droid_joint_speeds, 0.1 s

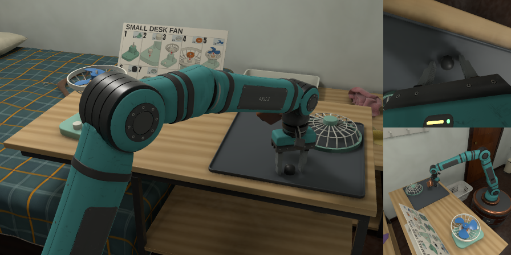R joints 19 23 87 0 70 -58, 822 -264 798, 0 0 -100, -62 78 0, 56. Base. Camera -206 -525 1506, 76 43 -49, 48 -88 -2

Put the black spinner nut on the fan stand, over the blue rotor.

[0.00, 0.00, -0.01, 0.00, 0.01, 0.00, 0.85, 0.000, 0.000, 0.00]
